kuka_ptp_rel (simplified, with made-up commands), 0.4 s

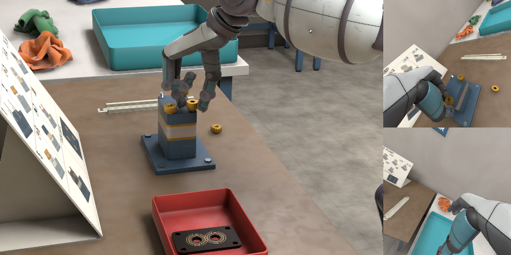R joints 29 106 -4 127 84 -58 42, 545 -429 445, 0 0 -100, 100 0 0, 119, tips 21 -14 152, 30 130 154, 6 130 155. L joints 65 55 -59 110 55 -58 20, 683 202 136, -1 0 -100, -86 51 1, 12, tips 21 -34 153, 23 -79 155, 9 -54 93. Torso joints 524. Camera 837 1342 585, -12 -91 -40, -99 13 1

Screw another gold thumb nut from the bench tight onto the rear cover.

R: PTP_REL {A1 0.25, A2 0.05, A3 -0.07, A4 0.06, A5 0.07, A6 -0.04, A7 0.01}
L: PTP_REL {A1 1.41, A2 0.54, A3 -1.10, A4 -1.59, A5 6.40, A6 2.78, A7 -9.67}
L: GRIP(0.0)
L: SET_thumb({thumb_x 0.8, thumb_y -8.4, thumb_z -1.4})
L: SET_index({index_x 1.1, index_y 5.5, index_z -1.2})
L: SET_middle({middle_x 0.0, middle_y 0.5, middle_z -2.2})
